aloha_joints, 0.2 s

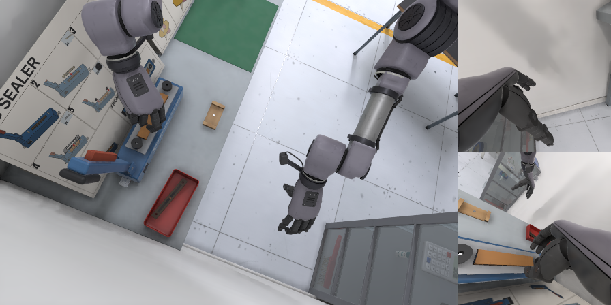R joints -15 41 102 61 -49 -52, 410 -417 113, 17 -11 -98, 68 73 4, 36, tips 15 21 124, 23 72 125, 5 72 125, -11 40 66, -27 38 59. L joints 29 -16 35 147 31 -154, 567 -19 -4, 0 0 -100, -100 0 0, 96, tips 15 12 123, 26 -105 124, 5 -106 125, -16 -106 122, -40 -102 103. Torso joints 614. Base. Camera 674 -308 774, -29 14 -95, -10 98 18
[0.502, -0.282, 0.617, 2.572, 0.538, -2.682, 1.00, 0.015, 0.012, 0.123, 0.026, -0.105, 0.124, 0.005, -0.106, 0.125, -0.016, -0.106, 0.122, -0.040, -0.102, 0.103, -0.253, 0.714, 1.784, 1.065, -0.851, -0.901, 0.37, 0.015, 0.021, 0.124, 0.023, 0.072, 0.125, 0.005, 0.072, 0.125, -0.011, 0.040, 0.066, -0.027, 0.038, 0.059, 0.614, 0.000, 0.000, 0.000]

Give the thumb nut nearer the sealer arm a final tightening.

[0.506, -0.282, 0.612, 2.575, 0.537, -2.682, 1.00, 0.015, 0.012, 0.123, 0.026, -0.105, 0.124, 0.005, -0.106, 0.125, -0.016, -0.106, 0.122, -0.040, -0.102, 0.103, 0.043, 0.658, 1.524, 1.224, -1.262, -1.307, 0.37, 0.015, 0.021, 0.124, 0.023, 0.072, 0.125, 0.005, 0.072, 0.125, -0.012, 0.040, 0.066, -0.027, 0.038, 0.059, 0.614, 0.000, 0.000, -0.001]
